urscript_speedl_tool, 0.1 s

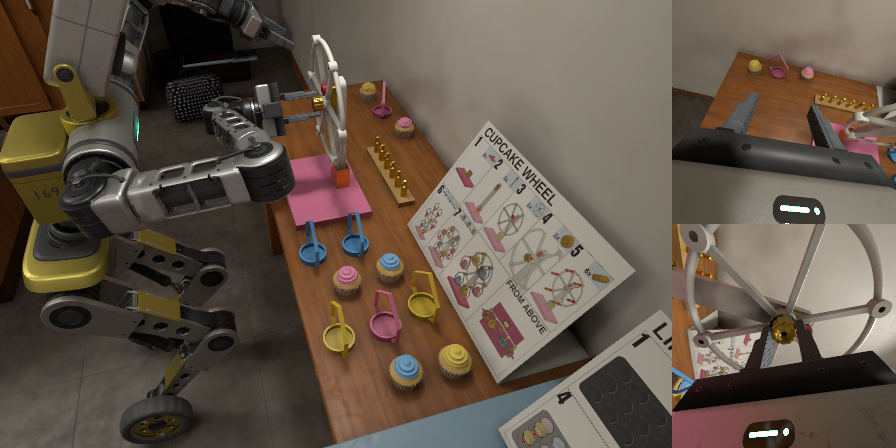R -51 512 909, 96 -1 27, -15 -86 49, 32. L -132 467 1164, 75 58 31, 33 7 -94, 70. Base. Camera 768, 0 70 72, 100 0 0

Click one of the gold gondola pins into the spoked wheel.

speedl(in_tool([0.005, 0.004, 0.000, -0.04, -0.02, 0.99]), a=5) # right
rq_move(192) # right
speedl(in_tool([0.000, 0.000, 0.000, 0.00, 0.00, 0.00]), a=5) # left
rq_move(93) # left
set_base([0.000, 0.000, 0.00])
